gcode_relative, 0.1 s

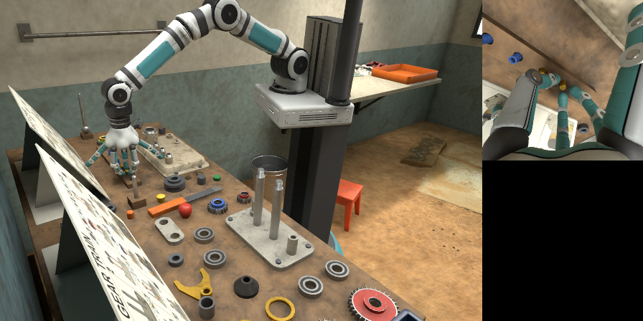R 680 223 34, 0 0 -100, -6 100 0, 24, tips 0 -20 146, 112 -36 129, 12 16 147, -12 16 146, -113 -37 129. Base. Camera 588 1258 572, -24 -86 -45, -97 25 4

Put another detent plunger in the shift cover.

G91 G1 X0.0 Y0.0 Z0.0 A0.0 B0.0 C0.0 S14.7
